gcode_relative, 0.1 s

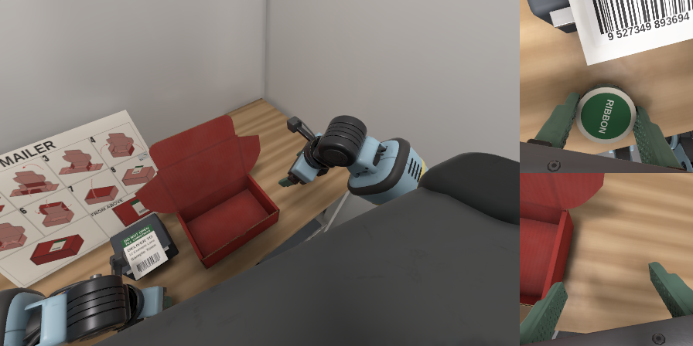R 448 -271 155, 49 9 -87, 51 -83 20, 89. L 316 161 28, 13 -3 -99, -25 -97 0, 57. Base. Head -25 52. Camera 146 -32 614, 56 -26 -79, -42 -91 0

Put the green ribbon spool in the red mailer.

T2 G91 G1 X-3.6 Y0.5 Z18.4 A0.0 B0.0 C0.0 S53.1
